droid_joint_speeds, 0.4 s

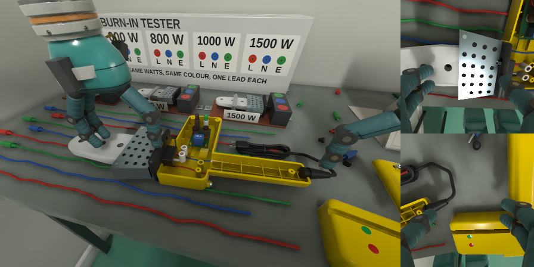R joints 91 67 -96 125 -99 62 4, 365 -178 68, 4 6 -100, -26 -96 -7, 87, tips 0 -51 146, 12 53 147, -12 53 147. L joints 74 68 -75 127 -101 75 -10, 351 186 73, 2 -7 -100, 6 -100 7, 88, tips 0 52 147, 12 -53 147, -12 -53 147. Torso joints 480. Base. Head 14 40. Camera 191 20 245, 75 18 -64, 23 -97 0

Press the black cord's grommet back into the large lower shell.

[0.05, 0.04, 0.04, 0.03, 0.08, 0.05, -0.02, 0.29, 0.000, -0.003, 0.000, 0.000, 0.000, 0.000, 0.000, 0.000, 0.000, 0.00, 0.00, 0.00, -0.01, 0.00, 0.00, 0.00, 0.31, 0.000, 0.002, -0.003, 0.000, 0.000, 0.000, 0.000, 0.000, 0.000, 0.000, 0.000, 0.000, 0.000, 0.00, 0.00]
